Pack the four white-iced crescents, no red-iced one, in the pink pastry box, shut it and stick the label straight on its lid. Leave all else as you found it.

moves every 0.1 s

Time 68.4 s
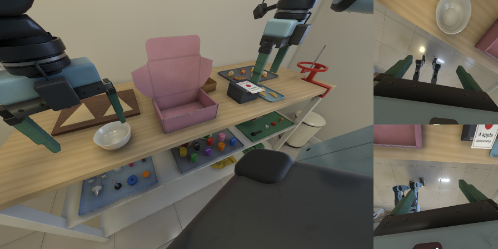C543 R555539344500600499576501565110e617502301 L449548294500600500576500566110e409507231 E459543

hold
hold
L500500502501501500500
L499500504502501500500
L498501506504502499500
L497501509506503499500
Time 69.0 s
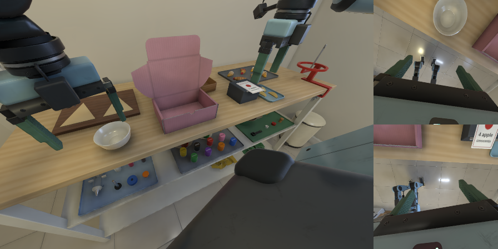C543 R555539344500600499576501565110e617502301 L448548296501600504577497564110e408508231 E459543

L496501512507504500500e497499496
L496500514509506500500e497498496
L495499516511507500500e495500495
L494499518512507500500e494502495
L493497521514508501500e493502494
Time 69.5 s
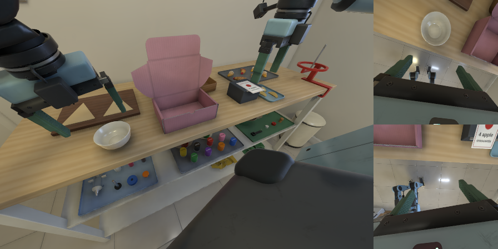C543 R555539344500600499576501565110e617502301 L446548305502597522584486553110e406508228 E459543

L493495523515510502500e493502494
L492493524517512503500e492503493
L491492525518512504500e491504492
L491489526519513505500e491503491
L491485526521515506500e491501490
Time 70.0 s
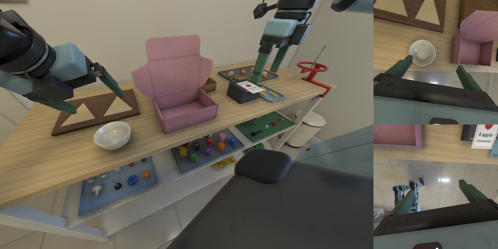C543 R555539344500600499576501565110e617502301 L441543318504585552594480526110e402510225 E459543

L491482525522516508500e490503489
L491479524523516510500e490504489
L492476522524517512500e489505488
L493473519525518514500e489505488
L496470515526518516500e489505487
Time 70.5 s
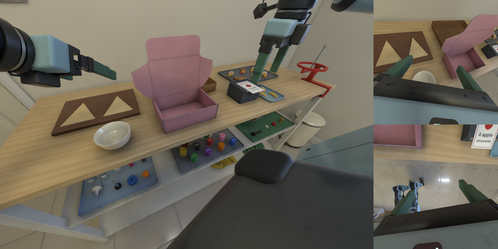C543 R555539344500600499576501565110e617502301 L437531330510557582599498489110e397512219 E459543

L498468511527518518500e489505486
L500466506528518520500e489505485
L503466500529519522500e489506485
L506467495529519523500e490505485
L509468489530518524500
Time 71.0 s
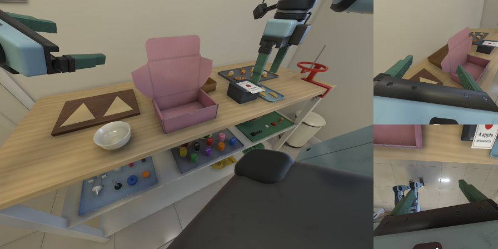C543 R555539344500600499576501565110e617502302 L438513331527516595581549468110e391514211 E459543

L513470483530518525500
L515473476531518527500
L518477470532518527500
L519484464532518527500
L521489459532517527500
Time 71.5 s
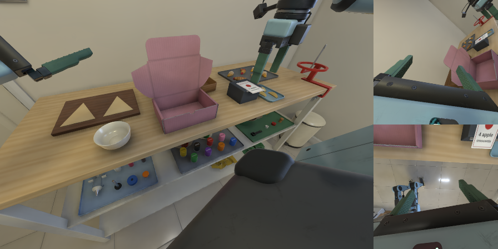C543 R555539344500600499576501565110e617502302 L446501318554487583541590488110e386518202 E459543

L522494454533517527500e493505483
L523499449534518527500e494503482
L523503444535519528500
L522510441535520529500
L520516439537520530500e496501483
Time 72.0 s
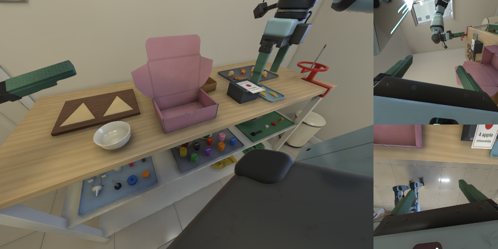C543 R555539344500600499576501565110e617502301 L460502286588484544491587549110e383520193 E459543

L517523438538521531500e498497484
L513528439539523532500e499495485
L508532443538524533500e500494488
L501534451536523532500e500494488
L494535459533522531500e501492489
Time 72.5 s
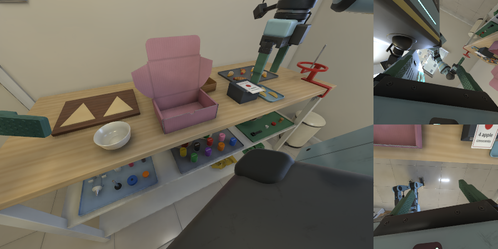C543 R555539344500600499576501565110e617502301 L464519257597524506488525596110e382519184 E459543

L488534466530521531500e502491490
L482531473527521530500e503489491
L477528479524520529500
L473525484522519528500
L471521487519518528500
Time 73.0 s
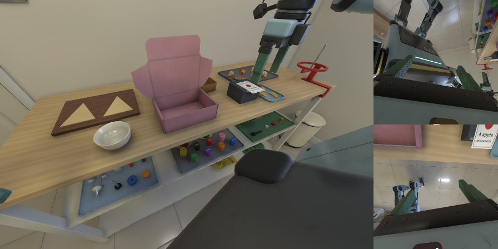C543 R555539344500600499576501565110e617502302 L453535244570571497524480595110e383515179 E459543

L469516491516517527500
L468512493514515525500
L467508495512514524500e503492492
L467504496510513523500e504490492
L469501497508511521500
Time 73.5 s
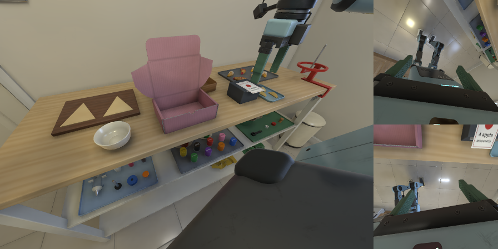C543 R555539344500600499576501565110e617502302 L435540241531595503558478579110e385511175 E459543

L472499497506509520500
L474497497505508518500
L476496497504507516500
L479495498503506514500
L482495498502505512500
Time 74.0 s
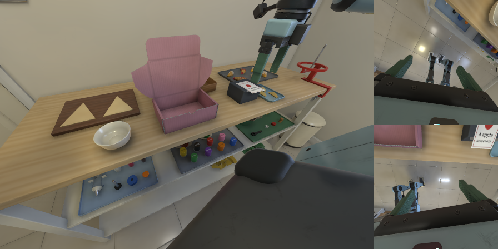C543 R555539344500600499576501565110e617502302 L423538240505600508571491569110e386509172 E459543

L485495498502504510500
L488495498501503508500
L491496499501502506500
L495498500501501504500
L497499500
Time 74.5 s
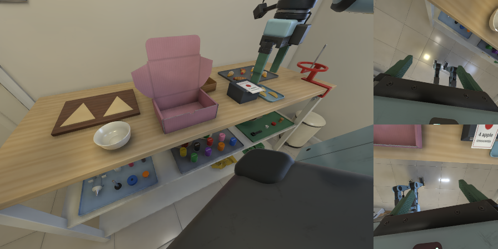C543 R555539344500600499576501565110e617502301 L418536239491599511576499565110e386508171 E459543

hold
L500500500
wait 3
R499500501
R498500502501500501500
R496501504503500503500
R494501505504500504500
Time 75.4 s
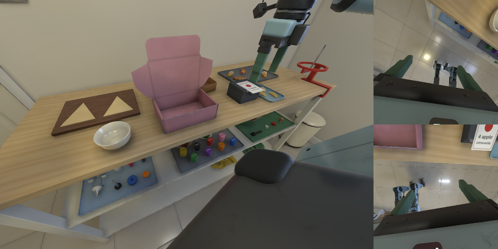C543 R554539345498600501576501565110e617503302 L417536239491599511576500566110e386508171 E459543

R492501506504501505500
R490500508506501507500e503504499
R488499510507500508500e503504499
R486498511508500509500e503506501
R484498512508500510500e504509502
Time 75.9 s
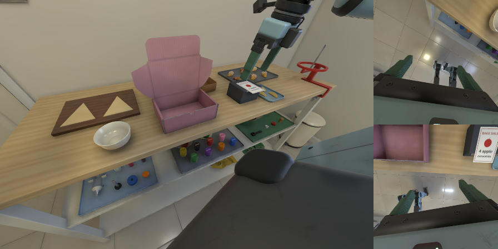C543 R548539350485598512576503565110e618506302 L417536239491599511576500566110e386508171 E459543

R482496513509500511500e504509502
R479494514510500513500e504510502
R477491514511500514500e505511502
R476488514512499515500e505512502
R474484513513499516500e504513503
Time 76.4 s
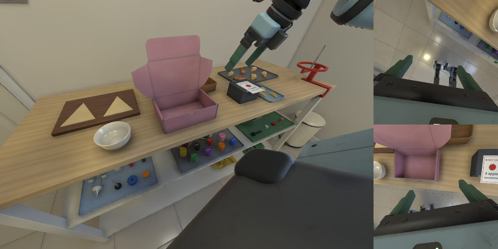C543 R538536356465590527575509566110e621511303 L417536239491599511576500566110e386508171 E459543

R472480512513498518500e504514503
R471476510513497520500e504515504
R471472508514497521500e504515504
R471467504515496521500e503516505
R471463500515495522500e502517506
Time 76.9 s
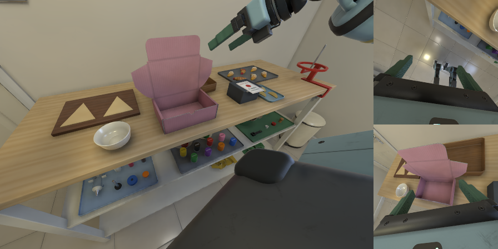C543 R521521362433559545566518573110e622518305 L417536239491599511576500566110e386508171 E459543

R472459497515493523500e501517507
R474457494516492523500e500516507
R477457492517492523500e499517508
R481458490519491522500e497519510
R484461490521490520500e496519511
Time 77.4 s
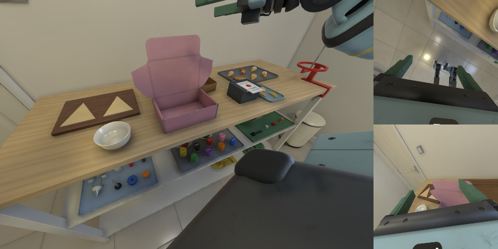C543 R508499358411512545546517587110e622527310 L417536239491599511576500566110e386508171 E459543

R486466491522491519500e495517511
R488471490524492518500e493517512
R489476487526492516500e492517513
R489479482527491515500e490516514
R490482477527491516500e488515514
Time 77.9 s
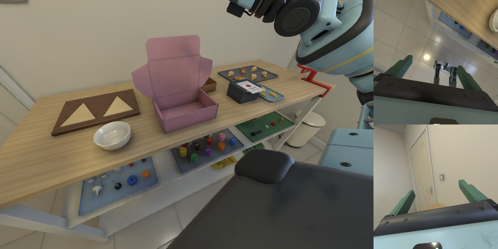C543 R502485352409470527531491595110e618537316 L417536239491599511576500566110e386508171 E459543

R491486472527491516500e486515515
R492489467529491516500e485512515 Le501499500
R495489461533492516500e483509516
R498488449542494518500e480508518
R499494443547497518500e480504517
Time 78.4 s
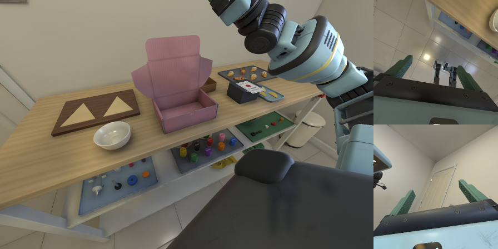C543 R499477332424438482528443577110e609543325 L417536239491599511576500566110e386508171 E459543

R501500442548500518500e480500515
R502507442548500518500e483498513
R502515444547500518500e482496512
R502522448547499519500e483493511
R501530453546497518500e482493511
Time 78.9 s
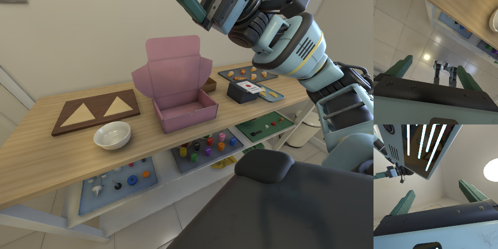C543 R500482301444455431555417510110e599541331 L417536239491599511576500566110e386508171 E459543

R501537458546496518500e482492510
R500542465545494517500e483490509
R500544473543492516500e482488509
R500546481542491515500e483489507
R500547489541490513500e483488506
